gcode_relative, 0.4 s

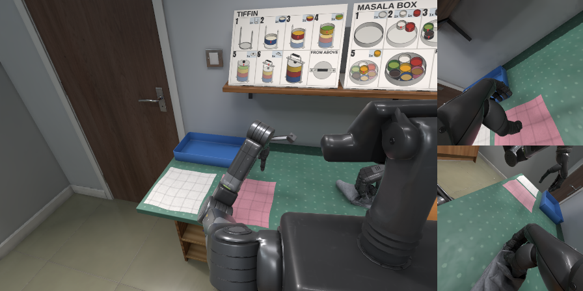R 485 -229 838, -1 -1 -100, 6 100 -1, 0, tips 16 40 124, 21 54 126, 4 52 125, -13 48 121, -28 50 110. L 550 158 932, 0 0 -100, -100 0 0, 60, tips 15 -9 124, 21 -84 126, 4 -84 125, -12 -85 122, -28 -87 109. Base. Camera -196 194 1509, 82 15 -55, 14 -99 -7

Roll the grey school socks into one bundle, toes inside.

T1 G91 G1 X35.2 Y-18.9 Z-3.9 A0.5 B11.7 C6.1 S0.2
T1 M100 (thumb) 1.0 10.5 -4.8
T1 M100 (index) -0.3 -6.5 -2.8
T1 M100 (middle) -0.3 -3.4 -0.7
T1 M100 (little) -0.1 -1.0 0.0
T2 G91 G1 X0.0 Y0.0 Z0.0 A0.0 B0.0 C0.0 S60.2
